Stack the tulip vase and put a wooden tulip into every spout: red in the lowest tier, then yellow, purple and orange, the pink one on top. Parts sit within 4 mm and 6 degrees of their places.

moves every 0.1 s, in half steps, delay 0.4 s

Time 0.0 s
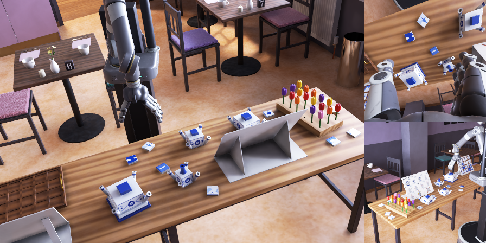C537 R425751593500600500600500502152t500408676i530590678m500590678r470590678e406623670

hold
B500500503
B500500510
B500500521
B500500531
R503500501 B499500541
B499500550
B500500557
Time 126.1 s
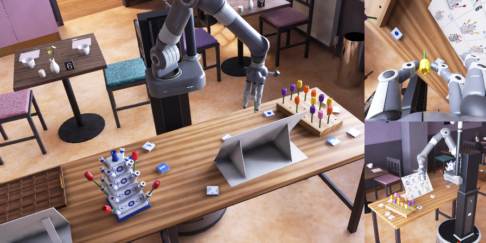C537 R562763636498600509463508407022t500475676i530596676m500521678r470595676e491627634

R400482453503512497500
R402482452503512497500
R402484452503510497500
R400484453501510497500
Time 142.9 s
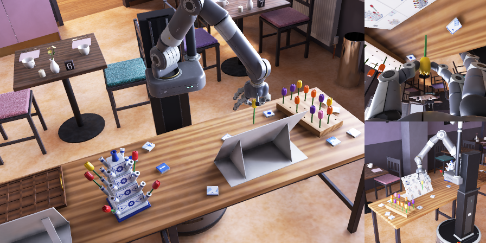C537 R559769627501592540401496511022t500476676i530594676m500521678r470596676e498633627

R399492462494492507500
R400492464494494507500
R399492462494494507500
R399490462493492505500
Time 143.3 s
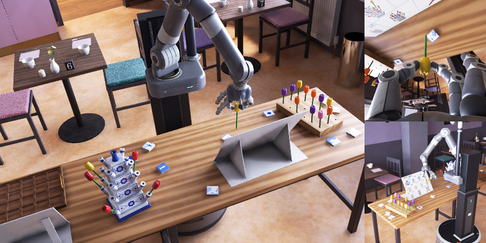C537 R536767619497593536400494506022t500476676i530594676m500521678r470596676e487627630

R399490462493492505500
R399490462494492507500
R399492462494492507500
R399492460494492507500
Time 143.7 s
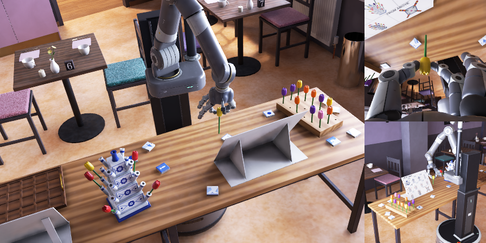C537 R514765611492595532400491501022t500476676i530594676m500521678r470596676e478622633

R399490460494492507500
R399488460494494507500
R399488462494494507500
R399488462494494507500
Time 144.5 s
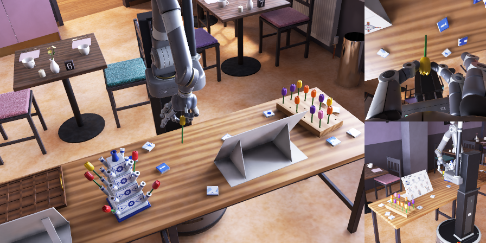C537 R470761594483596523401485492022t500476676i530594676m500521678r470596676e465618639

R400486458495494504500
R400486458494494507500
R402488459494494507500
R405490460495496504500
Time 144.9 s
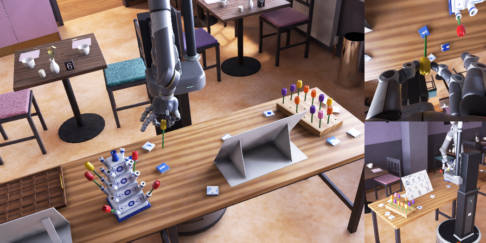C537 R448759586479596517403481488022t500476676i530594676m500521678r470596676e460618639

R424496465495496504500
R454508474
R480512484
R492506492
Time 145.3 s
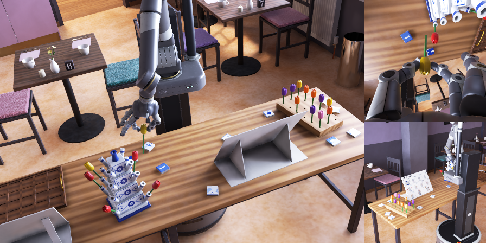C537 R426756577476596513404478484022t500476676i530594676m500521678r470596676e457619635

hold
hold
R502500499
hold
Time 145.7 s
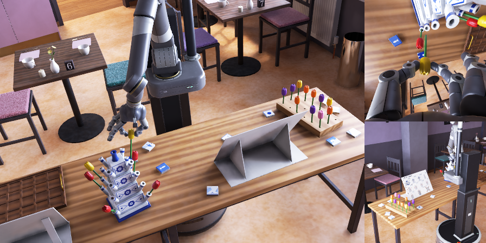C537 R415757571474596511404477483022t500476676i530594676m500521678r470596676e455621630

hold
hold
hold
R501508493496500502500
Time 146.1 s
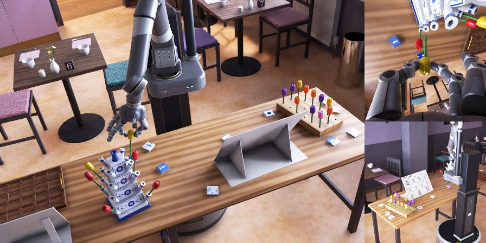C537 R414757571474596511404476483022t500476676i530594676m500521678r470596676e455621630

R501518487494498500500
R497524484
R495528483
R494534481
R495536478
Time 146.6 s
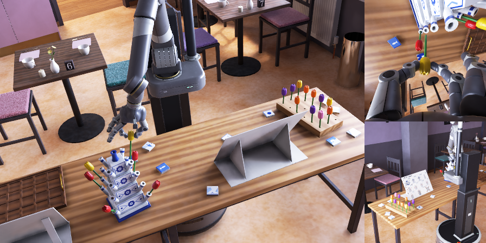C537 R415758570473596509405475483022t500476676i530594676m500521678r470596676e455621629

R496534480
R496530484e492516471
R498518490
hold
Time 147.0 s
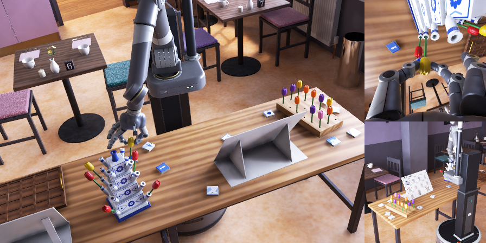C537 R414765566474596509405475483022t500476676i530594676m500521678r470596676e455624622

hold
hold
Rt500510497m500487496r500499501
hold
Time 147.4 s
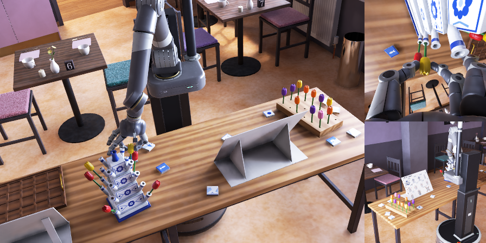C537 R413771563474596508405475483022t500476676i530594676m500521678r470596676e454628616

R498498501
hold
hold
R501500502
hold
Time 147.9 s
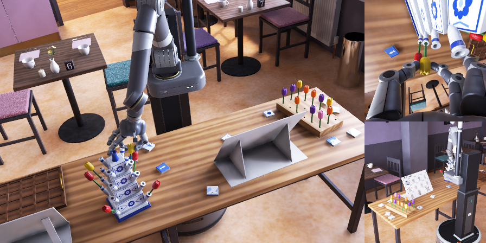C537 R413771563474596508405475483022t500476676i530594676m500522678r470595676e454628616

hold
R499500498t500505498m500493498
R499502498t500501500m500499500
Rt500498500m500501500
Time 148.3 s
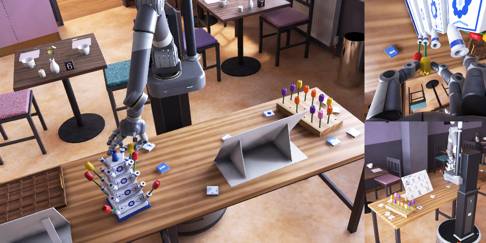C537 R413770563474596508405475483022t500476676i530594676m500522678r470595677e454628616

Rt500497500m500502500
R501498502t500496500m500503500
R502492504t500492500i500509496m500508500r500509496
R504476514t500491500i500517491m500510500r500517491
R507460523i500520488r500521487
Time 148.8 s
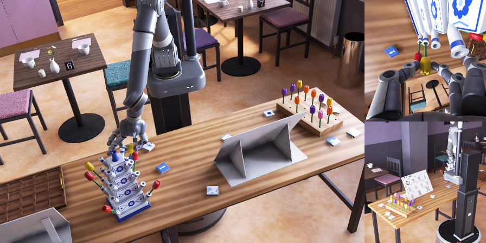C537 R413771563474596508405475483025t500475676i530594676m500523679r470595677e454628616

R512456528t500495500i500516489r500516488
R519464529i500514489r500513490
R544482532i500510492r500509492
R570498538503496501500i500507495r500506495
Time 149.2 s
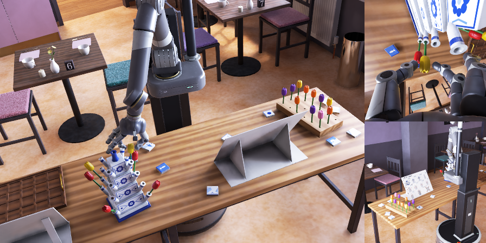C537 R413768564474596508405475483038t500469676i530602673m500530679r470603673e454626618

R588506543503488503500r500502498
R588508543505482502500i500501499r500505496
R555506529504486500500
R517502510502494499500r500503497
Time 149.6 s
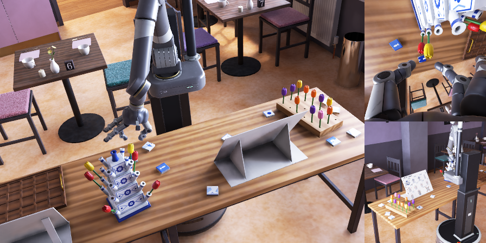C537 R419761571474596508405475483047t500464676i530621660m500534679r470623659e456621629

Ri500501499
hold
R507500501500498500500
R543504519503488501500
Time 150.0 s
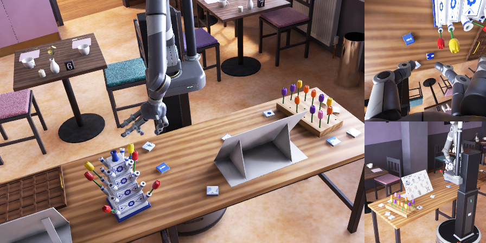C537 R435762579471595507407474473047t500464676i530624658m500534679r470624658e460619636

R579508538505478502500
R596508548508472503500
R598506548508470503500
R596508547508470503500
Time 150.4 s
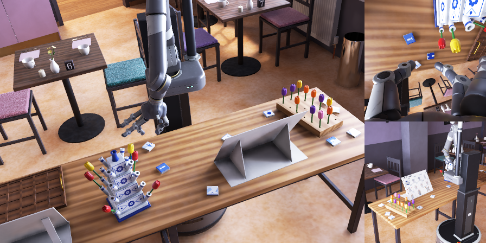C537 R436762579471596507408474472047t500464676i530624657m500534679r470625657e460619636

R596508548510470502500
R599506550512468502500
R597506550514468503500
R595508551514468503500
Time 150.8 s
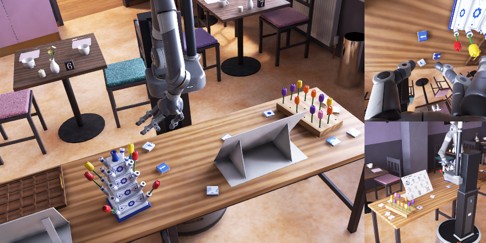C537 R455764589468594505416474453047t500464676i530625657m500534679r470625657e464618641

R597508550513468501500
R597506550513466499500
R595504551513466499500
R593506552514466498500
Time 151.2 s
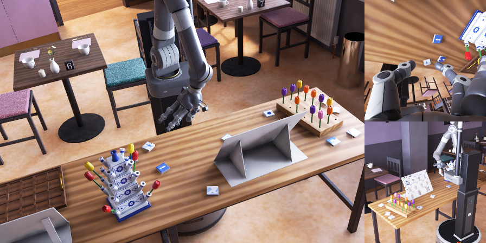C537 R476765600463593504431475432047t500464676i530625657m500534679r470625657e471618642

R595506551514466498500
R594506554514466496500
R595504556513466495500
R592504555513466495500
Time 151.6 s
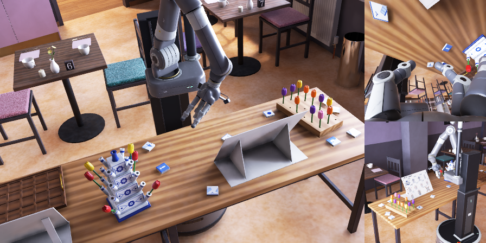C537 R497766611461592502451481415047t500464676i530625657m500534679r470625657e479620641

R592506555512466493500
R592506555511466491500e537520491
R590504555510466492500
R590506555509466490500
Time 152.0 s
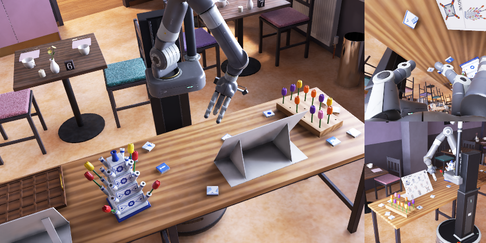C537 R518767623462593500475490404047t500464676i530625657m500534679r470625657e488624640

R591506557509466490500
R589506558508466488500
R588506559506468489500
R588506559505468487500
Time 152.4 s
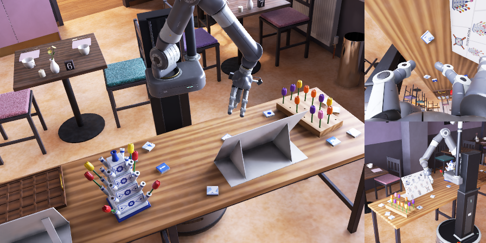C537 R538768635466594498501498400047t500464676i530625657m500534679r470625657e498628639

R590508560504466488500
R588508559503466486500
R588508559503468486500
R586508559501468487500
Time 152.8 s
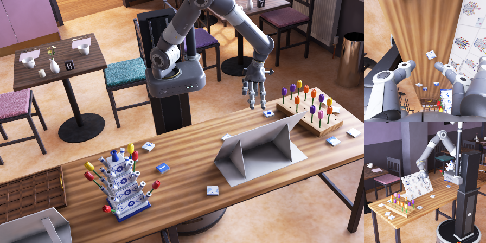C537 R558770647474596495527502404047t500464676i530625657m500534679r470625657e507633640

R586508561501468487500
R586508561499470487500
R586510559499470487500e543540525
R588512559499472487500e543544525
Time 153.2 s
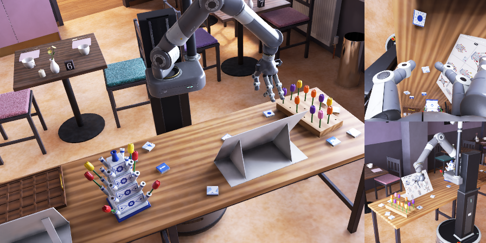C537 R578772660484598492551501414047t500464676i530625657m500534679r470625657e517639644

R588512559500472489500e544546532
R586512561498472490500e543550536
R586512561498474490500
R586514559499482492500
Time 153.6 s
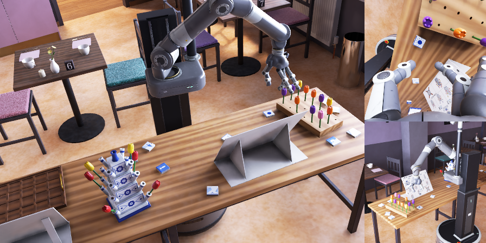C537 R595773672493599490568497426047t500464676i530625657m500534679r470625657e527648650

R583516558500488494500
R580520557
R574522551498498496500
R551526535
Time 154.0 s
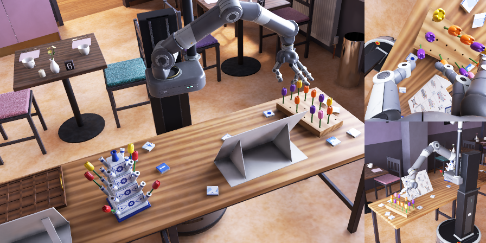C537 R617776688503599488583491444047t500464676i530625657m500534679r470625657e537660658

R526526515
R509516501
hold
hold
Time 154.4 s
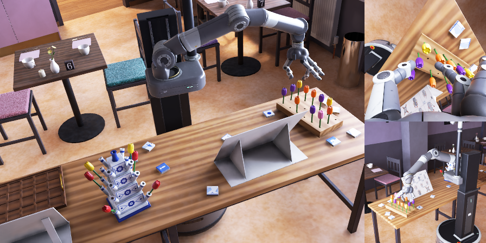C537 R634780700505599488586489449047t500464676i530625657m500534679r470625657e546677670

R500498500
hold
hold
R497512503t500505500m500494499
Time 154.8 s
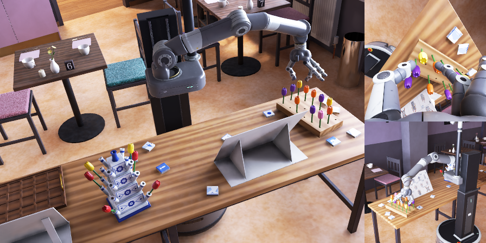C537 R637784703506599488586488449047t500464676i530625657m500534679r470625657e548683674

R497524503
R497536503t500505500m500494500
R500538500501500497500t500505500m500495500
R500532500t500505500m500495500
R500520500t500505500m500495500
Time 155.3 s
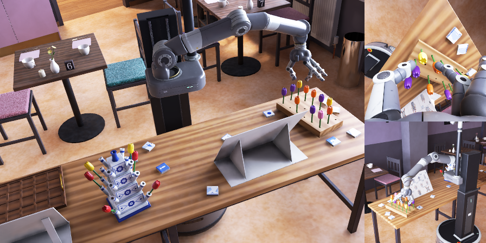C537 R637785703507599488585488449046t500464676i530625657m500534678r470625657e548683674

R500508500t500505500m500495500
Rt500505500m500495500
Rt500505500m500495500
Rt500502500i500500501m500496499r500499501
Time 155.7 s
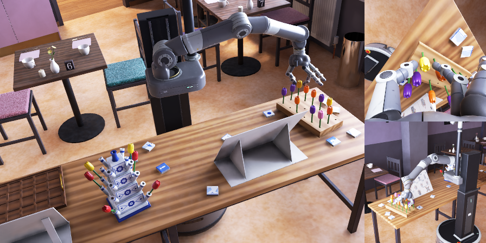C537 R637792703507599488585488449034t500470676i530625657m500527678r470625657e549687674

R500498500t500505498i500495504m500491496r500495504
R500492500t500508497i500493506m500485494r500493506
R500470500t500509496i500490509r500493506
R498446501t500510496i500493505m500485495r500492506
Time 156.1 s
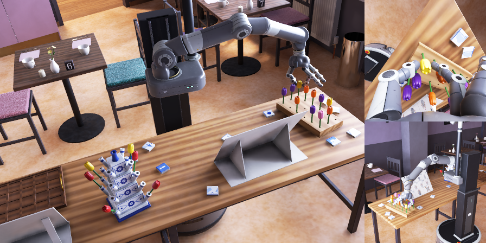C537 R637794703507599488585488449025t500475676i530625657m500523679r470625657e549687674

R497418499t500510497i500495504r500492506
R496398495i500494504r500492506
R489392489i500493505r500492505e478440483
R482400484i500495503r500492505
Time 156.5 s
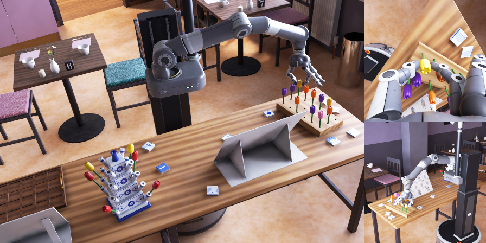C537 R637791703507599488585488449023t500475676i530615665m500521678r470619662e549686674

R488438488r500492505
Ri500501499r500492505
R499504503501500502500
hold
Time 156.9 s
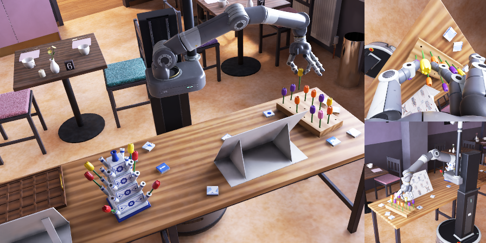C537 R636771702508599488585487449022t500476676i530608670m500521678r470610669e544674672

R497498499
hold
hold
R480464478502500499500
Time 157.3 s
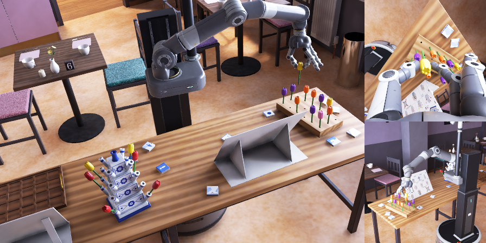C537 R635763701508599489585488449022t500476676i530603674m500521678r470600674e542669670

R458428457504500498500
R440420439506500500500
R432440431505500502500
R430460427506500504500
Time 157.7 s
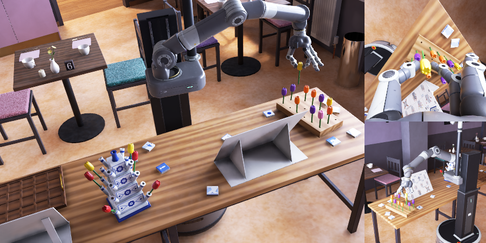C537 R635763701508599489585488449022t500476676i530603673m500521678r470599675e542669670

R424472423508500503500
R419480421510500502500
R419488421510500504500
R421494420510500504500e431458444
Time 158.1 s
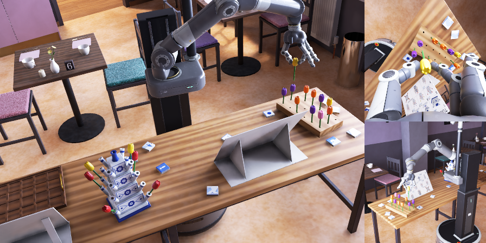C537 R625750691509599492585488449022t500476676i530603673m500521678r470599675e531651658

R421496420510500504500e429462450
R419498421510500502500e429468460
R420500423508500503500
R421500420509500505500
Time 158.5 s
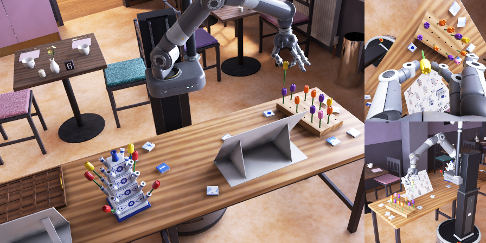C537 R606745672508600498586493449022t500476676i530604673m500521678r470599675e515637646

R423500420509498505500
R423502420509498505500
R423502420509500505500
R424500421507500506500
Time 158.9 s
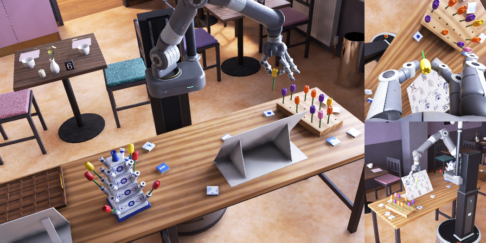C537 R589744656506600505586497449022t500476676i530604673m500521678r470599675e498629637

R424500421507498506500
R423500420505498507500
R421500420503498507500
R424500421503498507500
